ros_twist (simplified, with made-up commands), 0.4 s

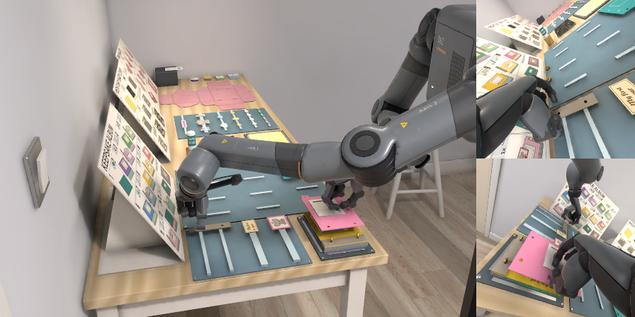R 352 35 53, 10 3 -99, 99 7 10, 0, tips 17 36 108, 25 54 110, 6 45 64, -13 42 57. L 698 65 27, 0 0 -100, -42 91 0, 12, tips 17 -27 107, 26 -67 109, 6 -44 75, -13 -40 67. Base. Camera 515 1028 649, 7 -90 -42, -100 -6 -3

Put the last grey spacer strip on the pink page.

right_twist: {linear: {x: -0.002, y: 0.008, z: 0.000}, angular: {x: 0.00, y: 0.00, z: 0.00}}
right_gripper: {position: 0.000}
right_thumb: {thumb_x: 0.000, thumb_y: 0.000, thumb_z: 0.000}
right_index: {index_x: 0.000, index_y: 0.000, index_z: 0.000}
right_middle: {middle_x: 0.000, middle_y: 0.000, middle_z: 0.000}
right_ring: {ring_x: 0.000, ring_y: 0.000, ring_z: 0.000}
left_twist: {linear: {x: 0.000, y: 0.000, z: -0.003}, angular: {x: 0.00, y: 0.00, z: 0.00}}
left_gripper: {position: 0.012}
left_thumb: {thumb_x: 0.000, thumb_y: 0.000, thumb_z: 0.000}
left_index: {index_x: 0.000, index_y: 0.000, index_z: 0.000}
left_middle: {middle_x: 0.000, middle_y: 0.000, middle_z: 0.000}
left_ring: {ring_x: 0.000, ring_y: 0.000, ring_z: 0.000}
cmd_vel: {linear: {x: 0.000, y: 0.000}, angular: {z: 0.000}}
